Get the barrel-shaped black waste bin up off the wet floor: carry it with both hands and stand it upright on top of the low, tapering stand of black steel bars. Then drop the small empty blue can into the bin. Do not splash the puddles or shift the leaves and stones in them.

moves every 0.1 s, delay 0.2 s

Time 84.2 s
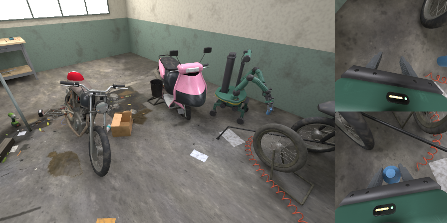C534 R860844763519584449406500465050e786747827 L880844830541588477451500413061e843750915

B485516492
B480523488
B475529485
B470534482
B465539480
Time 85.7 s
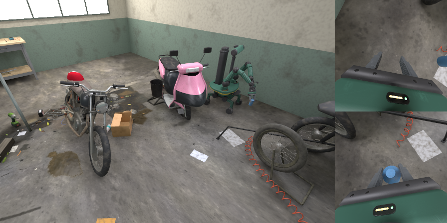C534 R816844832507584446401500488050e759747908 L851844892534588468432500427061e835750982

B468536482
B473531484
B478525487
B483519490
B489512493
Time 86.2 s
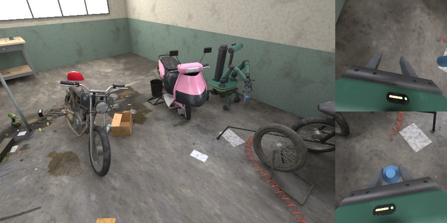C534 R807844853503584446400500494050e755747934 L846844911532588466427500431061e836750999

B495506497
B496502500
B492502500
B484504500
B475506500
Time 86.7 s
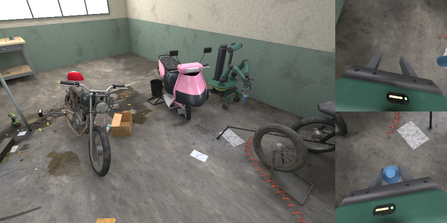C534 R804845858503584446400500495050e754747940 L844845915532588466427500432061e835750999

B467508500
B461510500
B455511501
B450512501
B445513500
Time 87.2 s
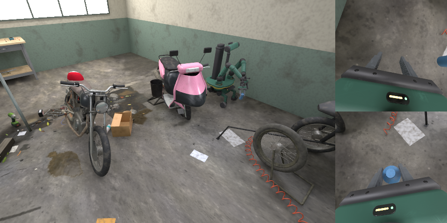C534 R794845877503584446400500495050e744747958 L833844934532588466427500432061e826750999

B440515500
B437516500
B435516500
B434516500
B433516501
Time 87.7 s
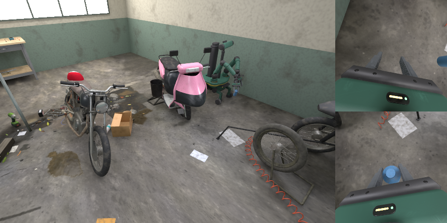C534 R777845908503584446400500495050e727747988 L816844965532588466427500432061e809750999

B434516501
B436516500
B439515500
B442514500
B446513500
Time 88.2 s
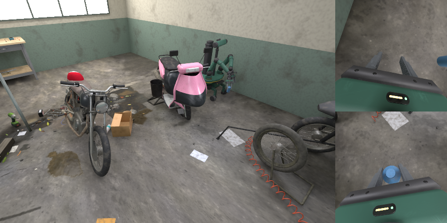C534 R760844937503584446400500494050e709747999 L800844995532588466427500432061e790750999

B451512501
B457511501
B464509500
B471507500
B478505500
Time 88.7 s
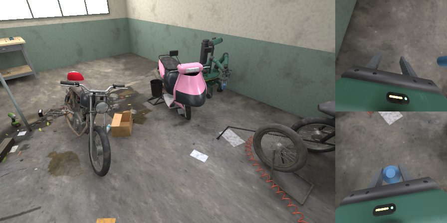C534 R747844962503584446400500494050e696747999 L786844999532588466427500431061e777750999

B486504500
B494502500
hold
hold
hold
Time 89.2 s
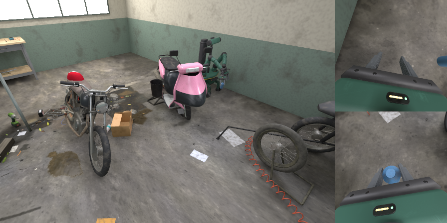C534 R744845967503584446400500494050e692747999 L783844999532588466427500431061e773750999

hold
hold
B497500500
B494500500
B491500500
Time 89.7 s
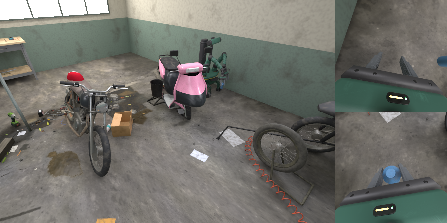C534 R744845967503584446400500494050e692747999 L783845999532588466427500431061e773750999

B488500500
B484501499
B481501499
B478501500
B474501500
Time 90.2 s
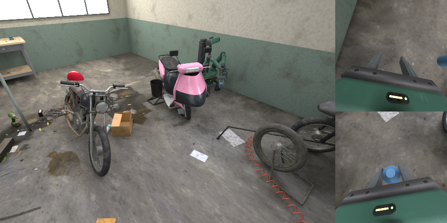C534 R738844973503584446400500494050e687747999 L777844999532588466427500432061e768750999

B471501499
B469500499
B466500500
B463501500
B460502499
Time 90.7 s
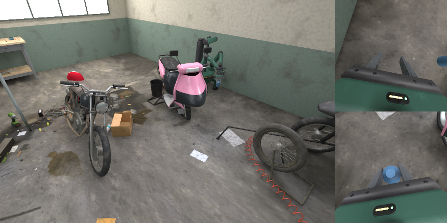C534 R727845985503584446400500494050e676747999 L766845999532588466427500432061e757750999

B457502499
B454501499
B451501499
B449501499
B447502499
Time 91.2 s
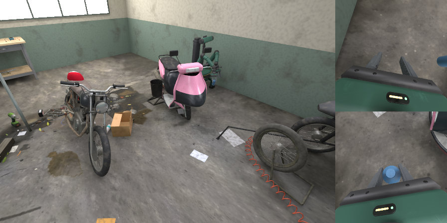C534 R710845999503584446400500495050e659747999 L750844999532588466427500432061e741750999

B445502499
B443502499
B440502498
B438502498
B437501499
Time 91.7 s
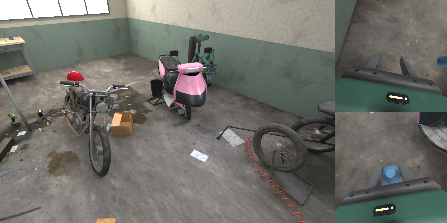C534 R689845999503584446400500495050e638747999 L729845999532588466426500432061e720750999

B435501499
B434502499
B432503499
B431502498
B429502498
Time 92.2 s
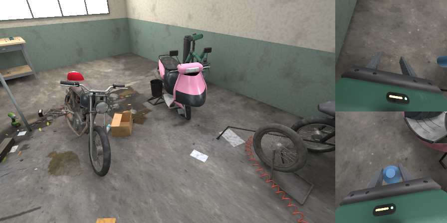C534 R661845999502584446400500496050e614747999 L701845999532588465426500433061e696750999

B428502499
B428502499
B428502498
B427502498
B426502499
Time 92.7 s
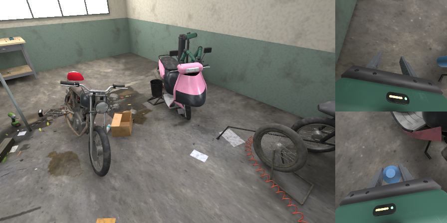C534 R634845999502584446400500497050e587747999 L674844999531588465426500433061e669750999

B426502499
B425502498
B425503498
B426503499
B427502499
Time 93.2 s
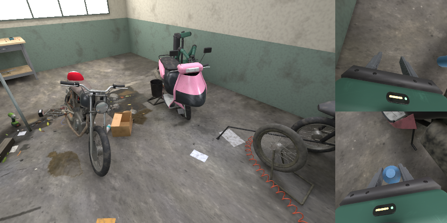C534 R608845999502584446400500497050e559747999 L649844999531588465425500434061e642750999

B427502498
B427502498
B428502499
B429502499
B430502499
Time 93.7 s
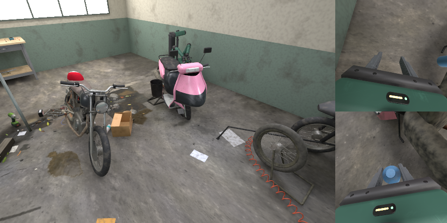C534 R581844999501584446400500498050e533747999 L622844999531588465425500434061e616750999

B431502499
B433502498
B434502498
B436502499
B438502499
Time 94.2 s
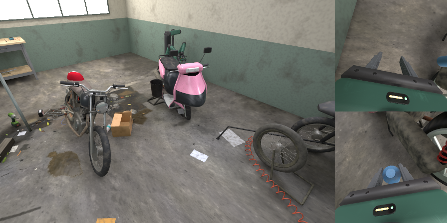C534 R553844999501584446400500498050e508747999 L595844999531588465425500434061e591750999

B439502499
B441502499
B443502499
B446501499
B448501499
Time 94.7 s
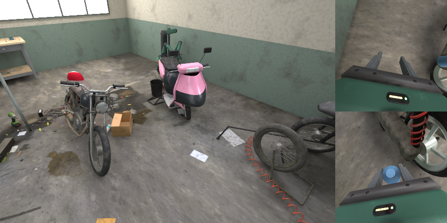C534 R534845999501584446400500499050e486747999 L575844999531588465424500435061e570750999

B450501499
B453502499
B456502499
B458501499
B461501499
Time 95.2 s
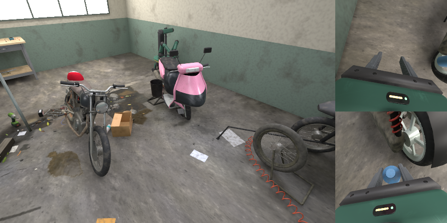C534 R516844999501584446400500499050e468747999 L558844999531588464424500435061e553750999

B464501499
B467501499
B469501499
B472501500
B476501500
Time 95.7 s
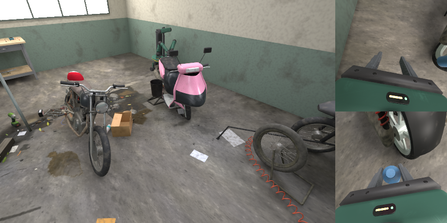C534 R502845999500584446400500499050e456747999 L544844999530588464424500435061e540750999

B480500499
B483500499
B485500500
B488501500
B492501500
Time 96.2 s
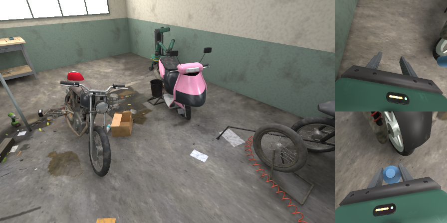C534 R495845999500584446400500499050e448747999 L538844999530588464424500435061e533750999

B496500500
B497499500
B491495502
B478490506
B465484509
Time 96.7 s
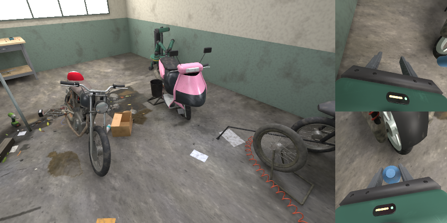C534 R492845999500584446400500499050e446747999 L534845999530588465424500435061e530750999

B456479511
B451476512
B449476513
B451477512
B458480510
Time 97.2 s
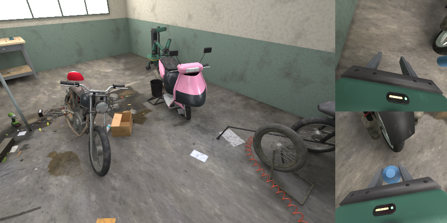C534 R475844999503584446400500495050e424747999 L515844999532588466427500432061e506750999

B468485508
B481491505
B493496502
B498494502
B496486504
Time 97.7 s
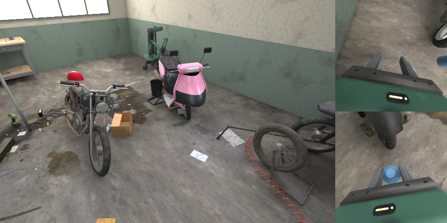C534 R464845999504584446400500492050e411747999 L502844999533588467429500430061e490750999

B492475507
B489465510
B487457513
B485451515
B483446516
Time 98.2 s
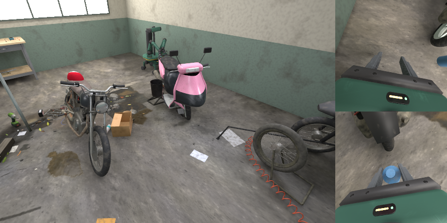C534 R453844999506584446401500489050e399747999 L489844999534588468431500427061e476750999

B482442517
B481439518
B481437519
B481437519
B481439518
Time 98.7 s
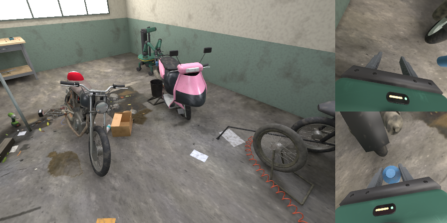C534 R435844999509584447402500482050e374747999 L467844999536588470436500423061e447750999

B482442517
B483446516
B485451515
B487458513
B489466510
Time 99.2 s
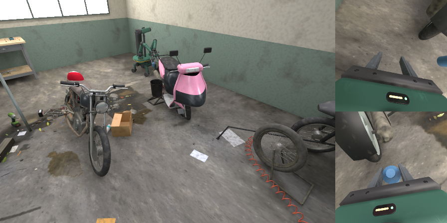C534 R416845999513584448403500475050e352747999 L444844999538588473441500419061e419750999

B492475507
B495484505
B498493502
B499495501
B500489501
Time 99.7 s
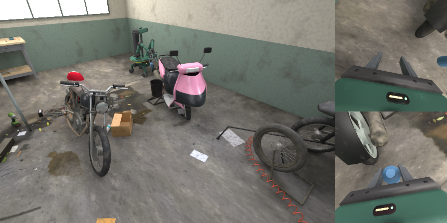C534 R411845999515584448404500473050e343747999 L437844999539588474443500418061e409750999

B500479501
B500469502
B500461503
B500454503
B500448503
